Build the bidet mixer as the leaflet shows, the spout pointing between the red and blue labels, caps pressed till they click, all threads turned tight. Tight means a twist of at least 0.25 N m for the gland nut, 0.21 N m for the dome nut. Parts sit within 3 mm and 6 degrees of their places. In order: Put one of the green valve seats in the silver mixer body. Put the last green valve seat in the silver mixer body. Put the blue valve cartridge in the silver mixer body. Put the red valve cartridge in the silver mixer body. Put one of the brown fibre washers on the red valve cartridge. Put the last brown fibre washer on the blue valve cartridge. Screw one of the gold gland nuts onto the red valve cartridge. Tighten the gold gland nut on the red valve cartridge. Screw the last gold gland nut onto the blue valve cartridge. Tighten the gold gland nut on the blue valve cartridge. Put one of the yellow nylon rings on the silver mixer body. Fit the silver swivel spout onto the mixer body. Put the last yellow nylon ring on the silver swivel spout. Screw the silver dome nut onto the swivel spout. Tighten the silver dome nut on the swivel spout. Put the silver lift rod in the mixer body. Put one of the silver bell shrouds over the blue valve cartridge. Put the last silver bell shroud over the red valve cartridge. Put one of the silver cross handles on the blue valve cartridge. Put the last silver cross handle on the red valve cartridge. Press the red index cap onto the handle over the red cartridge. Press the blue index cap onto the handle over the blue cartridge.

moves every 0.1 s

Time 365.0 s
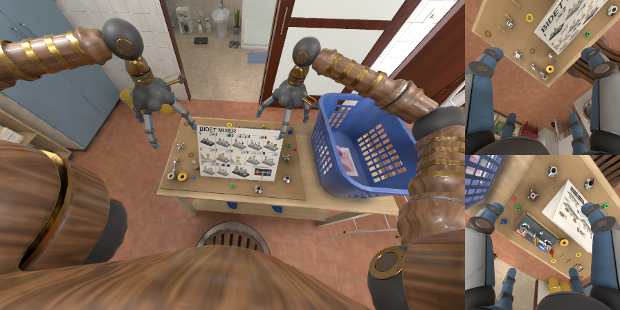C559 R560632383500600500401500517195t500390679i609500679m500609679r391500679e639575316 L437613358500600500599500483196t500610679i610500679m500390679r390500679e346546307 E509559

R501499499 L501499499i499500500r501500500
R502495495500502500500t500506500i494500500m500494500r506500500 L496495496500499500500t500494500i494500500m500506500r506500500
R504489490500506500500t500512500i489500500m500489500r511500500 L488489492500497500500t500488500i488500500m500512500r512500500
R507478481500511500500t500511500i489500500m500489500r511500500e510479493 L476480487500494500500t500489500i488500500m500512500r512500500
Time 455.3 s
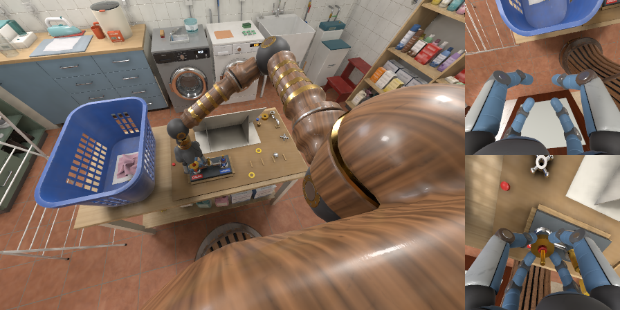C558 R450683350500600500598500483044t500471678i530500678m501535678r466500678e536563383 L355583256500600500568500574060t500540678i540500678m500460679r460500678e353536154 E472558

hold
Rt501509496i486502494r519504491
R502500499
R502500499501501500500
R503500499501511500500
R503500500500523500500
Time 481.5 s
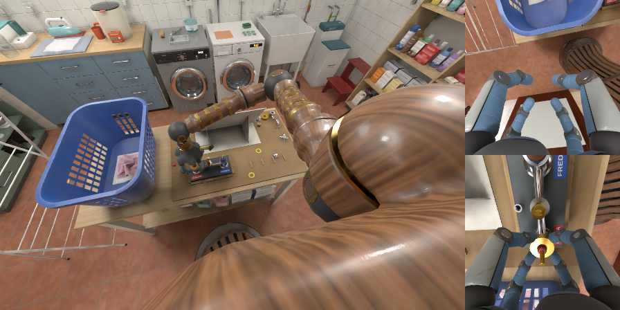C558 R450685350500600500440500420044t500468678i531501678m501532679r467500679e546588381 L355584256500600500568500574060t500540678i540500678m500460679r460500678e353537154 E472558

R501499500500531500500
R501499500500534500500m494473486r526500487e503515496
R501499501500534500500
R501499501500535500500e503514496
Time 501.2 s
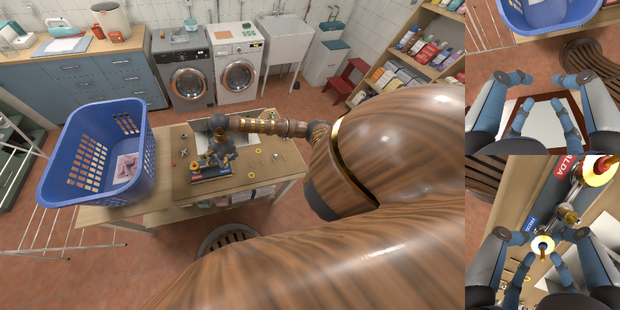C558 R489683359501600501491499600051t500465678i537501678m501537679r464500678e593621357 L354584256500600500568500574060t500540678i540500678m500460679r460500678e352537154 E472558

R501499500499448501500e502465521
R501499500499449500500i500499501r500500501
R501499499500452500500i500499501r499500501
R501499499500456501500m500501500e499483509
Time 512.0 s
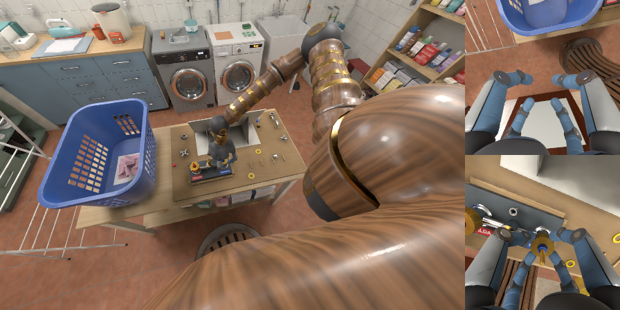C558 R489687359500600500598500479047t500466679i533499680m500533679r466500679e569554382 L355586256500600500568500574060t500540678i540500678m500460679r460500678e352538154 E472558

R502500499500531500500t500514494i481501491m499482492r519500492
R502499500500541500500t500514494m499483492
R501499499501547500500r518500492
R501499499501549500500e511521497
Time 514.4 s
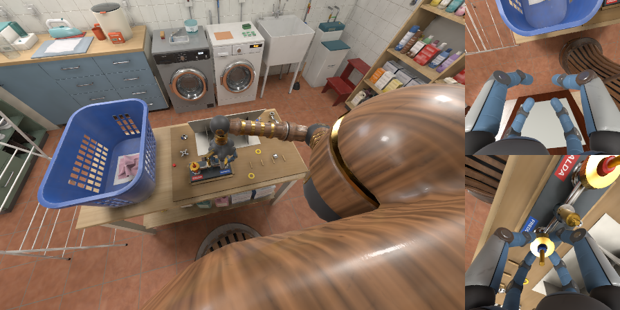C558 R489687359500600499509501600044t500468679i532500679m500532678r468500679e593627352 L354586256500600500568500574060t500540678i540500678m500460679r460500678e352538154 E472558

R502499499500552499500e491534475
R501500499501551500500
R501500499501551500500
R502500499500547500500e490521481
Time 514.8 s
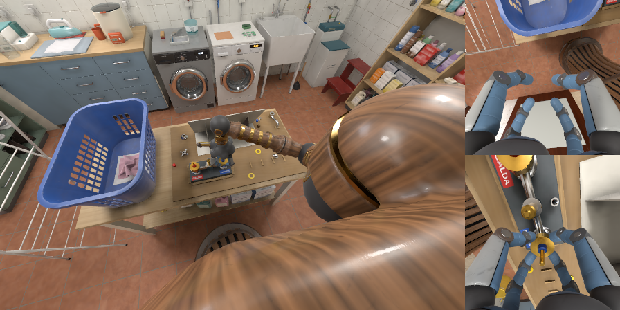C558 R489687359499600500578501563044t500468679i532500679m500532678r468500679e588643339 L354586256500600500568500574060t500540678i540500678m500460679r460500678e352538154 E472558

R501500499500539499500e499498503
R501500499501526499500e503489511
R501500499501511500500
hold
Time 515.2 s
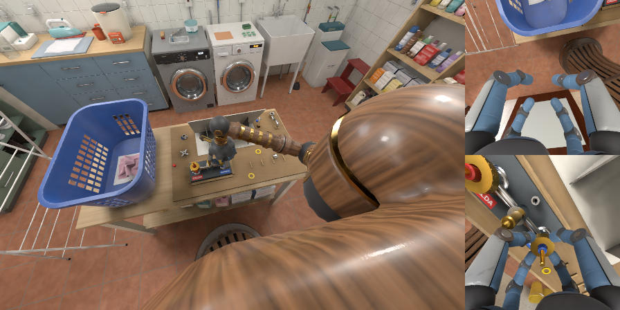C558 R489687359500600500594500535044t500468679i532500679m500532678r468500679e588642340 L354586256500600500568500574060t500540678i540500678m500460679r460500678e352538154 E472558

hold
R502499500t500510496i486500494m500487494r513500494
R502498500500498500500t500503499i495500498m500496498r505500498
R501497499500491500500t500499500i501500500m500501500r499500500
R501496499500481500500t500499500i501500500m500501500r499500500e504485515
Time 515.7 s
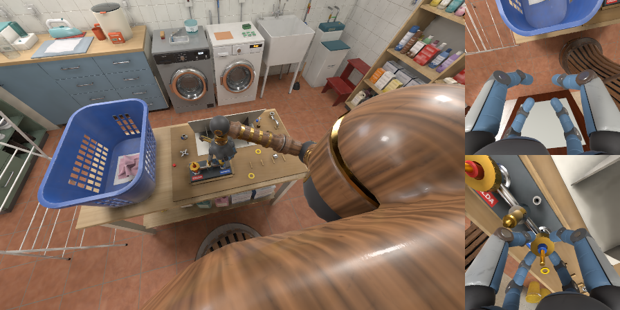C558 R489687359500600500591500541047t500467679i533500679m500534679r467500679e589641341 L354586256500600500568500574060t500540678i540500678m500460679r460500678e352538154 E472558

R502496500500466500500t500498500i502500500m500501500r498500500e507474524
R502496500500454500500t500498500i502500500m500502500r498500500e508467528
R501497500499449500500t500497500i503500500m500503500r497500500e507464528
R501499500499448500500m500502500
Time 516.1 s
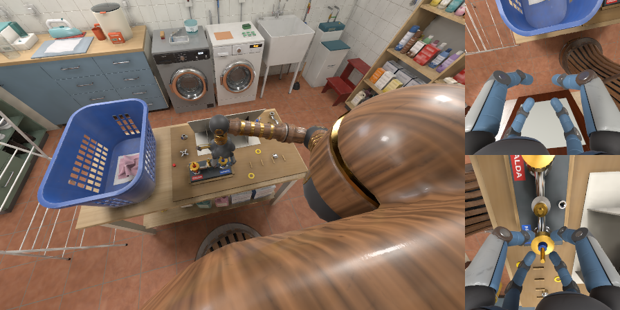C558 R489685359500600501557499582050t500465679i536500679m500535679r465500679e592627353 L354586256500600500568500574060t500540678i540500678m500460679r460500678e352538154 E472558

R501500500499448500500e504465524
R501499500499448501500m500501500
R502499500500448501500e501466520
R502499499500449500500
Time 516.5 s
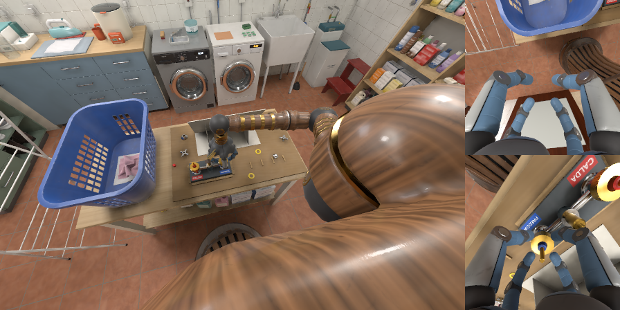C558 R489686359500600501469500595054t500463679i536501679m500537679r463500679e593611362 L354586256500600500568500574060t500540678i540500678m500460679r460500678e352538154 E472558

R501499499499450500500i501499500
R501499500499451500500e496469516
R501499500500451500500
R501500500500450500500e493468515
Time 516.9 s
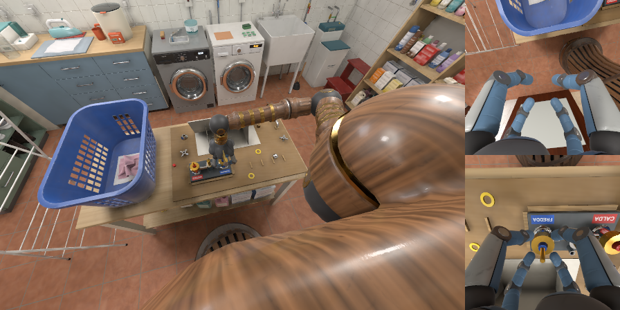C558 R489685359500600500416500554054t500463679i537500679m500537679r463500679e591598370 L354586256500600500568500574060t500540678i540500678m500460679r460500678e352538154 E472558

R501500499499450500500
R501499500499450500500
R501499500500450501500e491472510
R502499500500450501500t500500499
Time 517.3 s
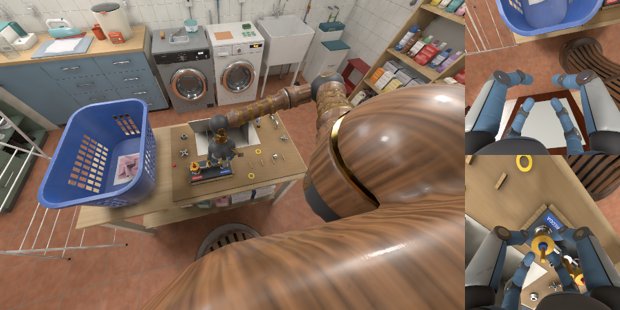C558 R489686359500600500405500470053t500463679i537500679m499535678r463500679e587584375 L354586256500600500568500574060t500540678i540500678m500460679r460500678e352538154 E472558

R501499498500450500500
R501499499500451500500
R501499500500450500500e486473508
R501499500500450500500
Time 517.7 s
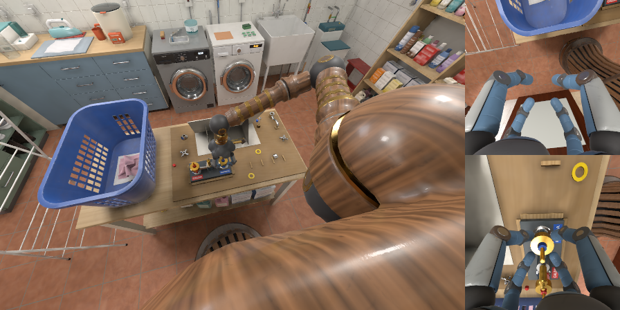C558 R489685359500600500453500412054t500463679i537500679m500537679r463500679e582572379 L354586256500600500568500574060t500540678i540500678m500460679r460500678e352538154 E472558

R502500500500450500500
R501502499500450500500
R501503499500453500500e484479505
R502503500500460500500
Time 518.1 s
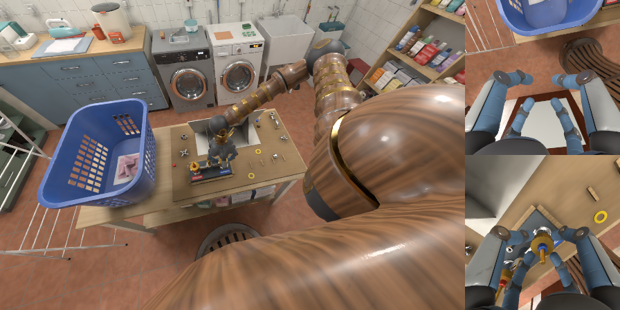C558 R489686359500600500527500404054t500463678i537500679m500537679r466497678e576562381 L354586256500600500568500574060t500540678i540500678m500460679r460500678e352538154 E472558

R501503498500470500500r496503501
R501501499500484500500r498502500
Rr499501500
hold
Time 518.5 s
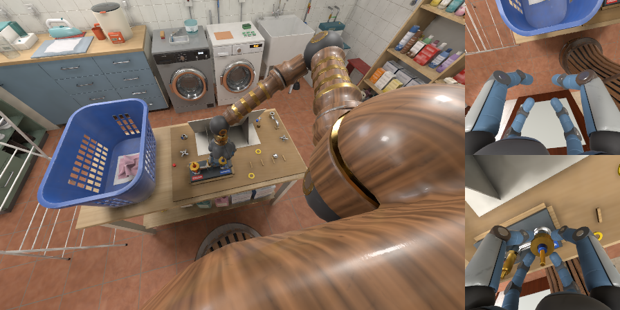C558 R489687359500600500554500416054t500463678i537500679m500537679r462500679e573559382 L355586256500600500568500574060t500540678i540500678m500460679r460500678e353538154 E472558

hold
R501500500500502500500t500503500i496500500m500496500r504500500
R501500500500504500500t500504500i494500500m500495500r505500500
R501500499500505500500t500504500r505500500
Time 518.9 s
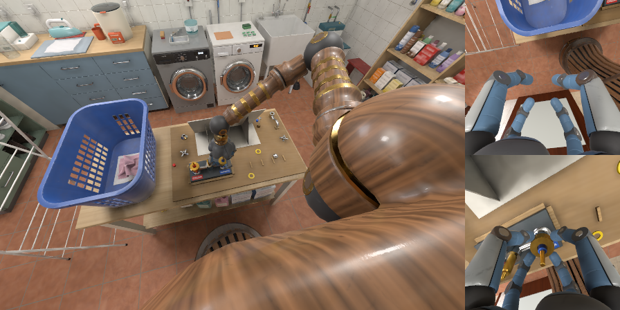C558 R489687359500600500551500414049t500465679i534500679m500535679r465500679e573560381 L354586256500600500568500574060t500540678i540500678m500460679r460500678e352538154 E472558

R501499499500508500500t500504501i494500500m500495500r505500500
R501500499500517500500t500503499i494500498m500495498r506500498
R501500499500528500500t500509495i484501492m500485493r515499493
R501500500500538500500t500516491i475501486m499476487r524499487
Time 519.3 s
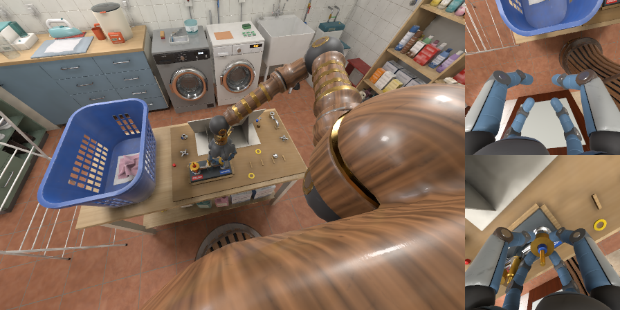C558 R489687359501600500526500404046t500467679i532499679m500533679r467501679e576564381 L355586256500600500568500574060t500540678i540500678m500460679r460500678e352538154 E472558

R501500500500545501500t500518491i473501485m499474486r526498486e512520496
R501500500500548500500t500516492i475501486m499475487
R501500500500548499500i475501487
R501500500500548500500
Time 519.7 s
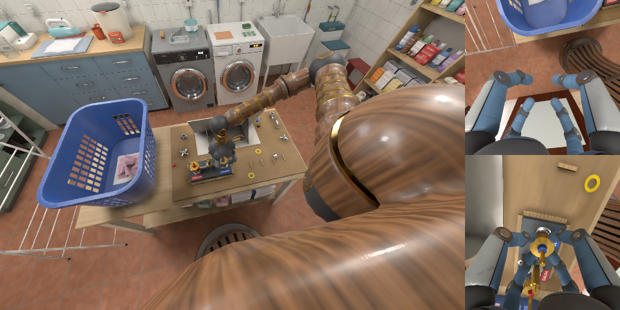C558 R489687359500600500456500410044t500468678i531500678m500532678r467501679e582573379 L354585256500600500568500574060t500540678i540500678m500460679r460500678e352537154 E472558

R501500500500547500500
R501500500500542500500e507520494
R501500500500537500500
R501500500500535500500
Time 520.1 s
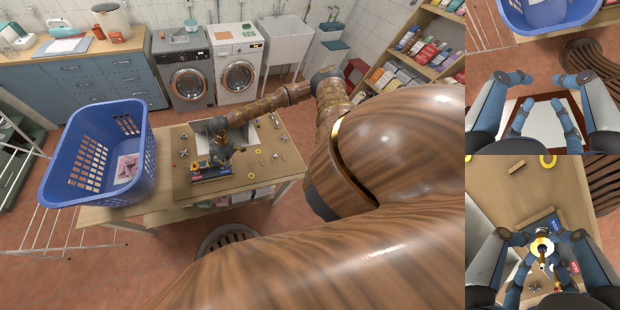C558 R489687359500600500410500456044t500468678i531500678m500532678r467500679e587584376 L354586256500600500568500574060t500540678i540500678m500460679r460500678e352538154 E472558

R501500500500534500500
R501500500501534500500
R501500500500535499500e503519493
R501500500500535499500
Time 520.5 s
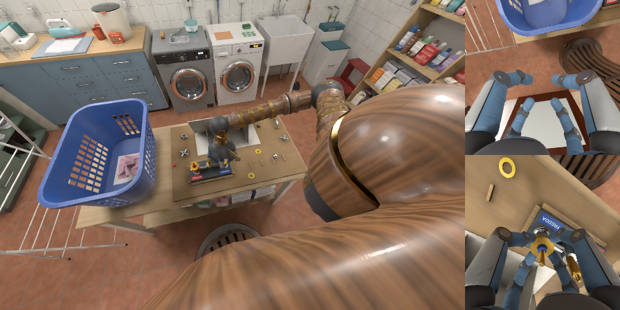C558 R489687359500600500400500508043t500468678i531500679m500531678r467501679e590593372 L354586256500600500568500574060t500540678i540500678m500460679r460500678e352538154 E472558

R502500500500535500500
R502500500500535500500e504520491
R502500500500535500500
R502500500501535500500
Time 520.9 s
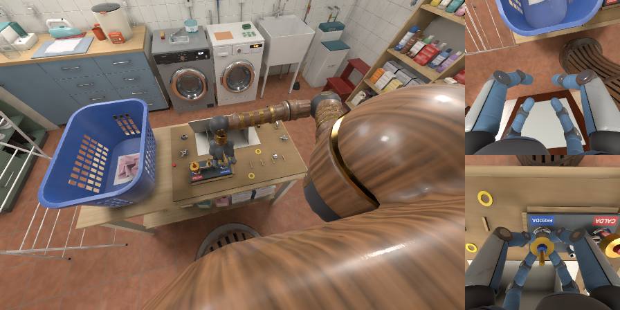C558 R489687359500600499419500558043t500468678i531499679m501531678r468502679e592602368 L354586256500600500568500574060t500540678i540500678m500460679r460500678e352538154 E472558

R502500500501535500500i475503487m497476488r525497487
R502500500500535500500e501521489
R502500499500533500500i474506486m493476488r525494487
R501500499500525500500r524492487
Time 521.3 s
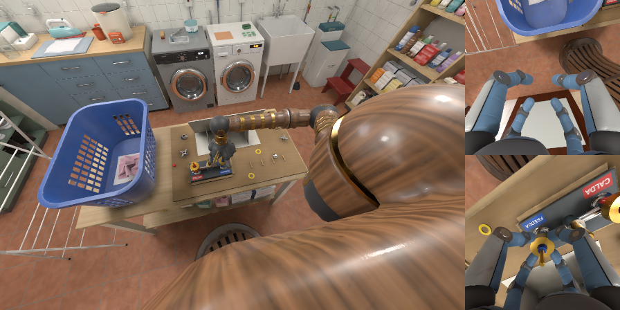C558 R489687359499600500458500591043t500468678i531495678m506531678r468505678e593612362 L354586256500600500568500574060t500540678i540500678m500460679r460500678e352538154 E472558

R502500500500517499500i475510487m488476488r525489487
R502500500500514500500t500515493i476512487m487476488r525486487
R501500500500498500500i475514487m486476488r525485487
R501499499500493500500
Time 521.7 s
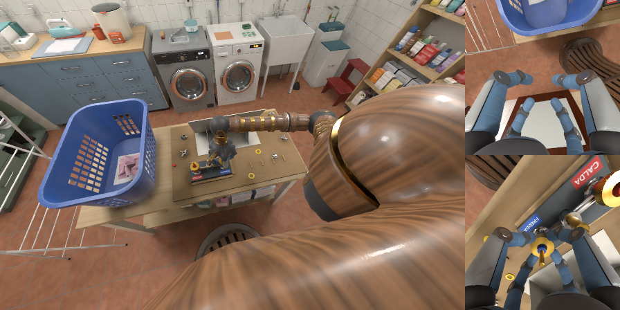C558 R489687359500600500470500595043t500468678i530495678m504531678r468505678e593615361 L354586256500600500568500574060t500540678i540500678m500460679r460500678e352538154 E472558

R502500499i476514487m487477488r525485486
hold
hold
hold
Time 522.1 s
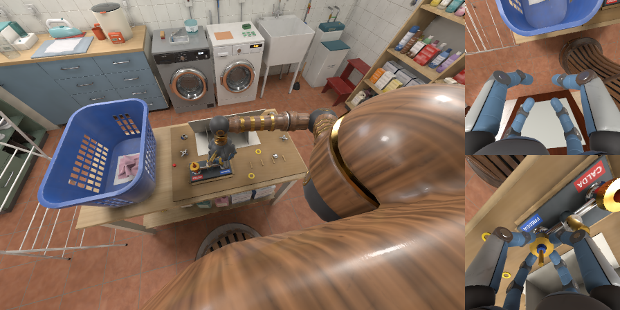C558 R489687359499600500467500594043t500468678i529502678m502531678r467503679e593614361 L355586256500600500568500574060t500540678i540500678m500460679r460500678e352538154 E472558

Rt500508497i488503495m496488495r514496494
R503501499t500501500i500497500m501500500r500501500
Rt500499500i501497500m500501500r499500500
R502501499t500499500i502498500m499501500r498499500
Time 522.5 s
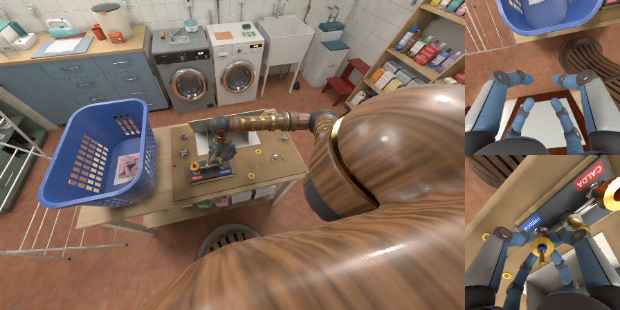C558 R489687359499600500468500595047t500466678i532502678m504533679r465504679e594615361 L355586256500600500568500574060t500540678i540500678m500460679r460500678e352538154 E472558

R502499500t500498500i501499500m498501500r498499500
R501496500t500497500i502499500m499502500r497499500
R501487499t500496499i503499499m499503499r497500500
R501476499t500498499i502499499
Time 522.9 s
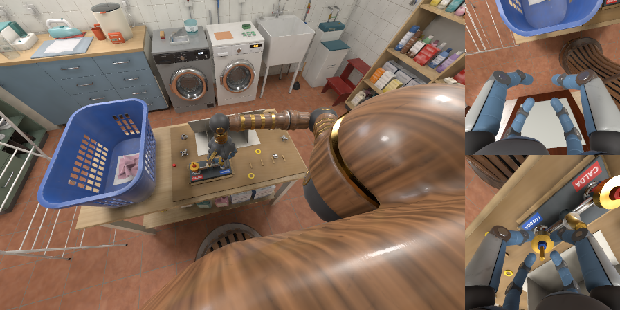C558 R489683359500600500469500595053t500463678i535501678m503535678r462504679e593614361 L354586256500600500568500574060t500540678i540500678m500460679r460500678e352538154 E472558

R501465499t500499500i504499500m499503500r498499500e498484510
R503459499500499500500m498503501r499498500e500480511
R515470495500496500500t500499501i503500501r499497500e511484503
R528487491500492500500e525489493
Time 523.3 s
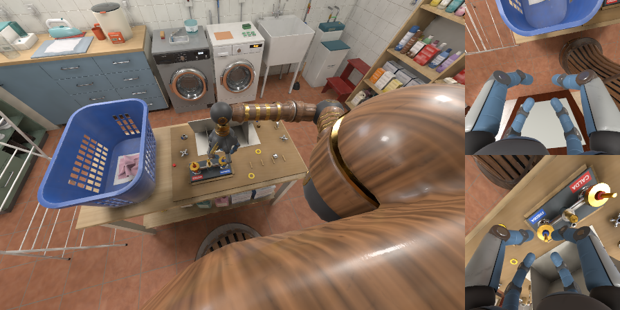C558 R493669357500600500464500593057t500462678i538500679m501538679r461501679e596606364 L355586256500600500568500574060t500540678i540500678m500460679r460500678e353538154 E472558

R540507486499487500500m499501500e537493482
R547522484499484500500i501500500e544494475
R548529484500483500500t500499500e545493472
R546532484500483500500e542491471
